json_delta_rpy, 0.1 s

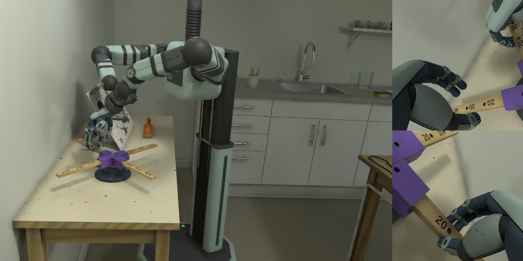R 474 -12 81, 1 -3 -100, 95 31 0, 16, tips 13 24 104, 21 53 106, 5 53 105, -9 36 47. L 493 144 188, 0 1 -100, -75 66 0, 34, tips 12 -16 104, 20 -63 106, 5 -63 105, -8 -34 56. Base. Camera 842 1326 620, -51 -80 -31, -85 51 7

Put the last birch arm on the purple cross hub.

{"right": {"position": {"x": -1.0, "y": 3.1, "z": -0.3}, "grip": 0.01}, "left": {"grip": 0.44}}
